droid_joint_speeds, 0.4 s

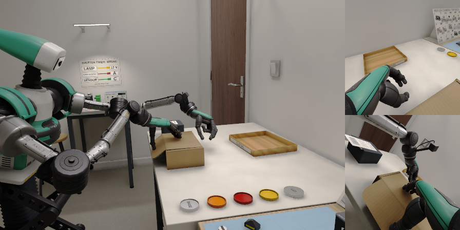R joints 72 24 -59 107 31 -70 40, 580 50 76, 24 13 -96, 84 47 28, 96, tips 16 -10 122, 21 104 125, 4 104 125, -13 105 122, -28 102 103. L joints 84 21 -49 50 72 -56 23, 763 99 69, -3 -54 -84, -100 6 -1, 21, tips 15 -29 124, 24 -65 126, 6 -65 125, -10 -40 66, -21 -39 60. Torso joints 152. Base. Camera 586 -969 407, 3 98 -21, 100 -4 -4

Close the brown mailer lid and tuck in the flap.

[-0.14, 0.08, 0.00, 0.08, -0.24, 0.24, 0.08, 0.01, 0.000, 0.000, 0.000, 0.000, 0.000, 0.000, 0.000, 0.000, 0.000, 0.000, 0.000, 0.000, 0.000, 0.000, 0.000, 0.00, -0.01, -0.01, -0.01, -0.01, 0.00, -0.02, 0.78, 0.000, 0.000, 0.000, 0.000, 0.000, 0.000, 0.000, 0.000, 0.000, 0.000, 0.000, 0.000, 0.000, 0.000, 0.000, 0.000, 0.000, 0.000, 0.000]
